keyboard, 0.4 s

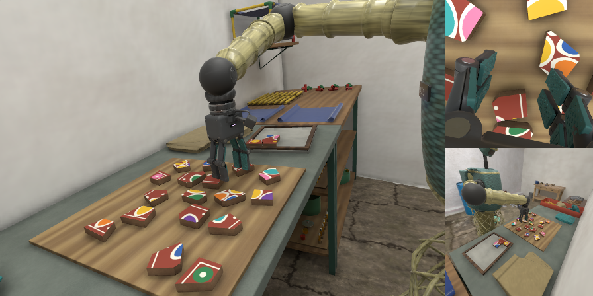R -14 271 651, 1 100 1, -73 1 -68, 65. Base. Camera 344, -4 31 95, 99 13 0

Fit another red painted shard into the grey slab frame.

> a21 f12 s45 q8
